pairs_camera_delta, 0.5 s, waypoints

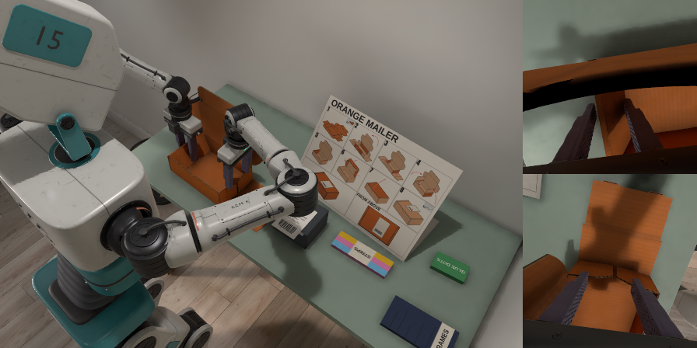R -73 8 1299, -7 59 81, -61 61 -50, 68. L -242 -69 1422, 0 66 75, 74 50 -44, 44. Base. Camera 1062, -1 -66 -76

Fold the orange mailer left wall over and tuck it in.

R: position x=+3 y=+12 z=+11 rotation rx=-1.3 ry=-0.2 rz=+0.2 | L: position x=-4 y=-2 z=+7 rotation rx=+0.1 ry=-0.4 rz=+0.3 grip=-44 | base forward=+0 left=+0 turn_left=+0.0
